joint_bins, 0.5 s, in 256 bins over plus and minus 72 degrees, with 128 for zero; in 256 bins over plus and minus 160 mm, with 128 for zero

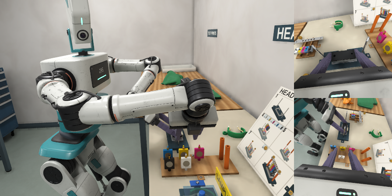R joints 87 47 -78 57 -56 96 -87, 543 -263 150, -12 65 -76, 98 18 0, 48. L joints 91 0 -111 106 -139 96 123, 494 -18 47, 76 14 -63, 17 -98 0, 95. Torso joints 295. Base. Camera 544 -896 489, -19 93 -30, 98 18 -6

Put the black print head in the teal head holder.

128 128 128 128 128 128 128 95 127 128 127 127 127 127 129 210 128 128 128 128
